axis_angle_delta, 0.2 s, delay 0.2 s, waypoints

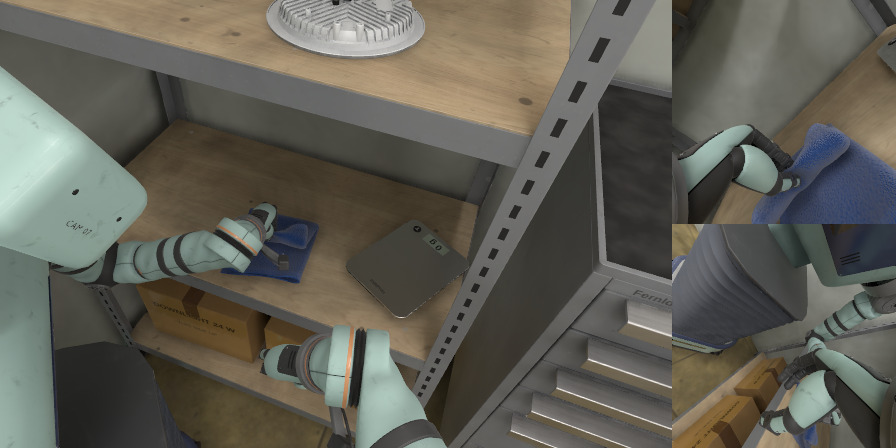R 418 -21 155, 29 19 -94, -74 67 -9, 41, tips 12 13 104, 18 66 105, 3 66 106. L 491 317 60, 19 28 -94, -53 -78 -34, 4, tips 12 -29 105, 17 -46 107, 4 -46 106. Camera 325 -264 752, 32 59 -74, 91 -42 6

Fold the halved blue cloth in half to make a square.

right position: 0.0 0.1 -0.1; rotation: 0.49 -0.59 0.64 0.4; gripper: 4.1; thumb: 0.0 0.0 0.0; index: 0.0 0.0 0.0; middle: 0.1 0.0 0.0
left position: -0.2 -0.3 -0.4; rotation: -0.57 0.61 -0.55 0.1; gripper: 0.0; thumb: 0.3 -2.5 -1.0; index: -0.1 1.9 -0.8; middle: 0.0 1.0 -0.5
